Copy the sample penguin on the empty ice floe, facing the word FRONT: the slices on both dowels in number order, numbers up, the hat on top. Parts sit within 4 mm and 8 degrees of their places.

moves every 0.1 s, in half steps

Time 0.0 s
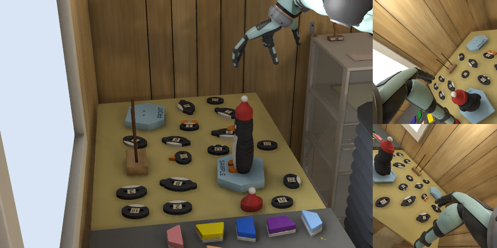C527 R570632643500600500400500497081t513490603i518589604m503590605e643536662 L541617565500600500600500503080t513510603i518411604m503411605e574562491

R504496499 L503496497
B501497500
B505488501
L501498502 B510477503
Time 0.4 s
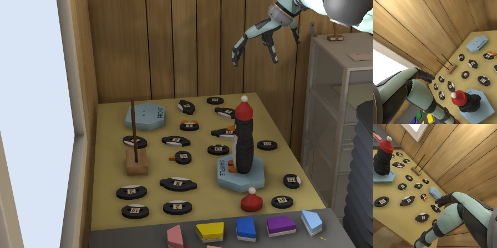C527 R570631645500600501400500497081t513490603i518589604m503590605e642536664 L540617566500600501600500503080t513510603i518411604m503411605e573561493

B514466505
R494504513 B518457506
B521449506
B523444506
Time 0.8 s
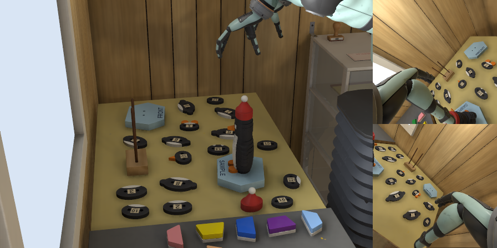C527 R558632664501600500400501495081t513490603i518589604m503590605e632536682 L530617585500600500600500505080t513510603i518411604m503411605e566562510

B524442507
B524442507
B523445507
B521449506
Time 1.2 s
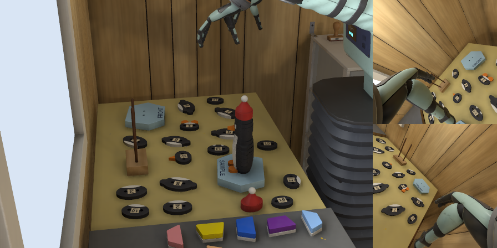C527 R545632687501600500400501493081t513490603i518589604m503590605e618536706 L519617607500600500600500507080t513510603i518411604m503411605e556561532

R505496494 B518456505
B514465505
B510477503
B505488501
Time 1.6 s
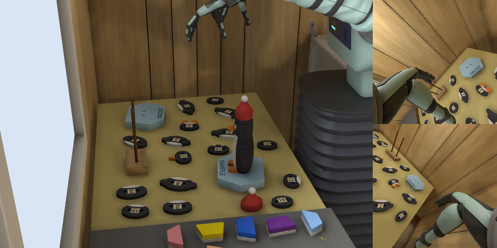C527 R537632700501600500400501492081t513490603i518589604m503590605e610536721 L512617620500600499600500508080t513510603i518411604m503411605e550561546

hold
hold
hold
hold
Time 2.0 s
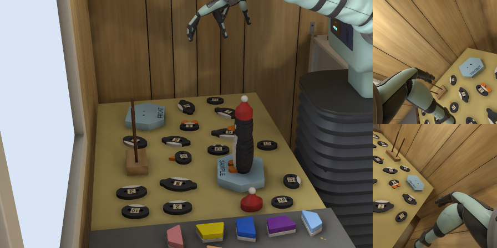C527 R538631698500600500400500492081t513490603i518589604m503590605e609536722 L513617618500600500600500508080t513510603i518411604m503411605e549561547

L498500507
hold
hold
hold
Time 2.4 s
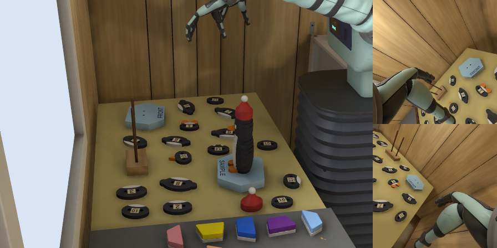C527 R537632699501600500400501492081t513490603i518589604m503590605e609536722 L512617619500600500600500508080t513510603i518411604m503411605e549562547

hold
hold
R502502499e493502498 L502502499
R500512500e488504485 L500512500e499508502
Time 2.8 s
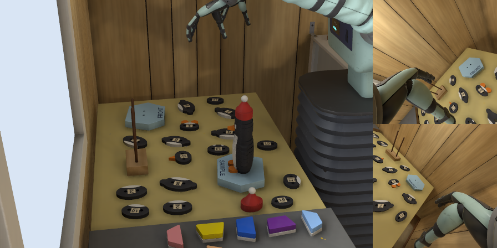C527 R538633699500600500400500492081t513490603i518589604m503590605e609536722 L512618619500600500600500508080t513510603i518411604m503411605e549562547

R500526500499500496500e485516481 L499526498e497514503
R499544496500500494500e481534491 L501536498e492526502
R495560495500500494500e470552504 L501544498e490534503
R493570498500500494500e464560514 L499550498499500498500e488536503
